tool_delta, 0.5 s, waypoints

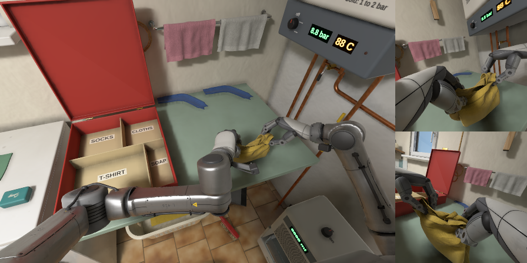R 251 505 439, -52 85 6, -50 -36 79, 3, tips 18 46 131, 24 65 135, 7 65 135, -11 61 131. L 138 498 396, 43 83 35, 4 37 -93, 0, tips 18 -46 132, 25 -62 135, 6 -62 135, -11 -57 131. Base. Head -12 46. Camera 648, 0 72 69, 100 0 0

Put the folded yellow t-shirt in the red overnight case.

R516549471514509507497t502522490i498482493m499492496r500496498 L501457457486499490500t502476489i497517493m500509496r500500500 B500500500
